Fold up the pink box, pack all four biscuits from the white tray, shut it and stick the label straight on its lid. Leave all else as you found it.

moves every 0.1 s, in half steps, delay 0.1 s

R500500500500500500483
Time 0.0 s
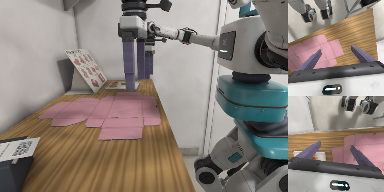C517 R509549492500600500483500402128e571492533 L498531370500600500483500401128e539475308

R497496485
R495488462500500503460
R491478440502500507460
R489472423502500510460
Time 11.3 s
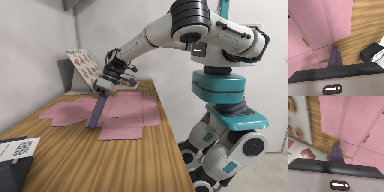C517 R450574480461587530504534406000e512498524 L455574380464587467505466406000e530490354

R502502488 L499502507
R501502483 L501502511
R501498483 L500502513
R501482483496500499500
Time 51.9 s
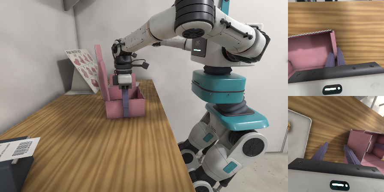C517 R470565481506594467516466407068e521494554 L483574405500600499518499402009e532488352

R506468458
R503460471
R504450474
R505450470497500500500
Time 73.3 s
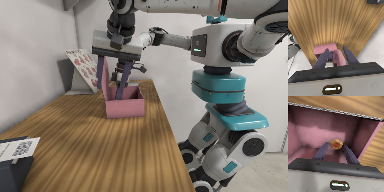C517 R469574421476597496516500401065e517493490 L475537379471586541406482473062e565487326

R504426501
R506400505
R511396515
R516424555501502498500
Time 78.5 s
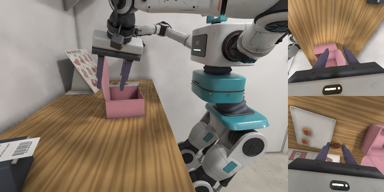C517 R469548499475597499508501400052e531476560 L475537379471586541406482473062e565487326

R532504372498494499500e461480420
R517504368498494499500e459482405
R499504368498494499500e458492391
R485504369498494499500
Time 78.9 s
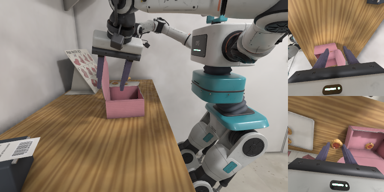C517 R473549470476597498512501401052e522473539 L475537379471586541406482473062e565487326

R475506372
R471512376499496502500
R474540410
R482574456499496502500
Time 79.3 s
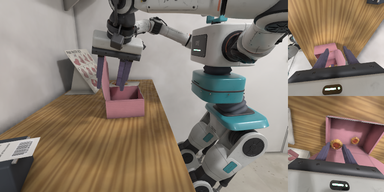C517 R468552446477597497515501401052e517476518 L475537379471586541406481473062e565487326

R486586486
R488580498
R493564502e494524498
R497548500499500502515
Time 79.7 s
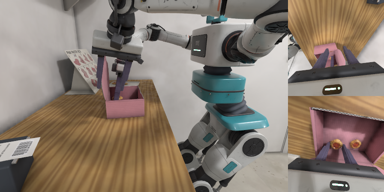C517 R466571443477597497516500401052e513487511 L475537379471586541406482473062e565487326

R499528502
hold
hold
R500498500
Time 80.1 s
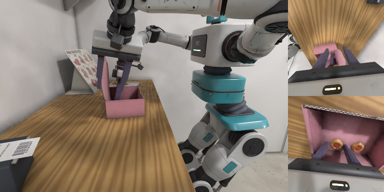C517 R465574443476597496516500401067e513488511 L475537379471586541406482473062e565487326

R503474500
R504440501
R506410502
R508394506
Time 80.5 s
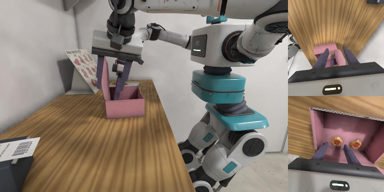C517 R466562443476597496516500401067e515483512 L475537379471586542406482473062e565487326

R502414541500504500500
R496452588500506500500
R491480618500508500500
R491492628501510498500e521488602
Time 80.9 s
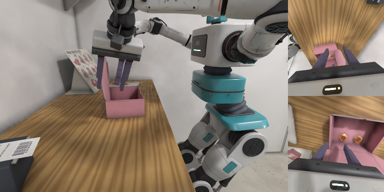C517 R466549460475597497512500401067e518476528 L475537380471586542406482473062e565487326

R491498628501510498500e528492597
R492498627501508498503e532502595
R491498628501508498500e536508591
R491498628501510498500e538510585
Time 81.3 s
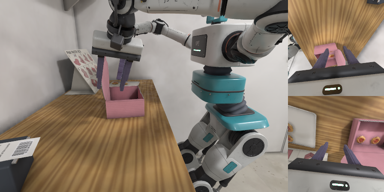C517 R464549485475597498506500400067e523475545 L475537379471586542406482473062e565487326

R491498628501510498500e542512577
R491498628501510498500e544514572
R491498628501510498500e545518564
R489498627502510501500e545520559
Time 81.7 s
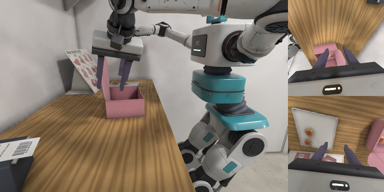C517 R462548517476597500498499400070e535479566 L475537379471586542406482473062e565487326

R489498627502510501500e543520552
R489498627501508498500e540516542
R492518611501508498500
R494544584
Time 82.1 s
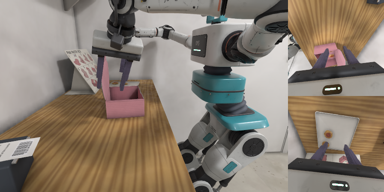C517 R461550544476597501492499400070e544484576 L475537379471586542406482473062e565487326

R494562550502504501500
R497570519
R500550503
R501520498
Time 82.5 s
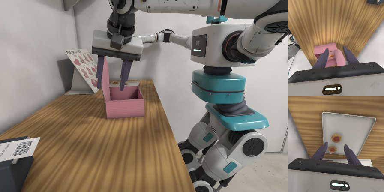C517 R460562551476597502490500400070e545489578 L475537379471586541406482473062e565487326

hold
hold
R502524501
R503548503
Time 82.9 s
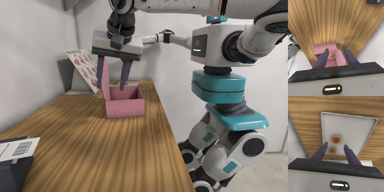C517 R460565551476597502490500401070e545490579 L475537379471586542406482473062e565487326

R500552503
R500540500500500500497
R501524498500500500496
hold
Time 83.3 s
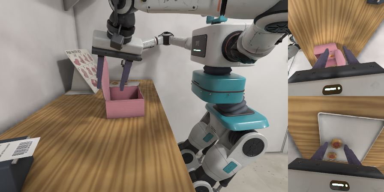C517 R460574551476597502490500401070e544493579 L475537379471586541406482473062e565487326

hold
R500500500
R500500500500500500497
hold
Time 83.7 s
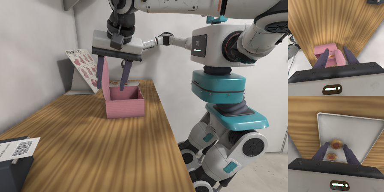C517 R460574551476597502490500401063e544493579 L475537379471586541406482473062e565487326

R500500500500500500497
hold
R500500500500500500497
hold
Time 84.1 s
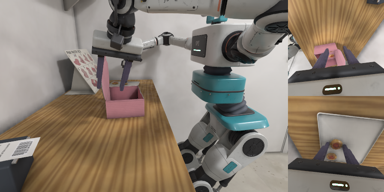C517 R460574551476597502490500401057e544493579 L475537379471586541406482473062e565487326

R500500500500500500497
hold
R500500500500500500497
hold
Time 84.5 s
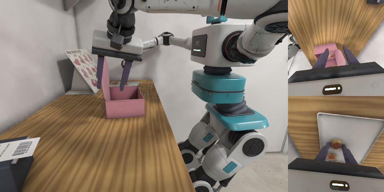C517 R460574551476597502490500401052e544493579 L475537379471586541406482473062e565487326

hold
R500480500
R500454500e504478498
R500426497
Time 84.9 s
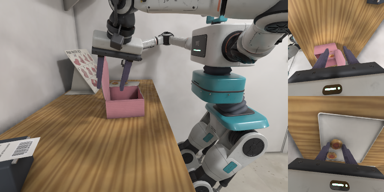C517 R460571551476597502490500401052e544493579 L475537380471586541406482473062e565487326

R502410491
R508410462500498500500
R514422425500496500500
R521452395501494498500
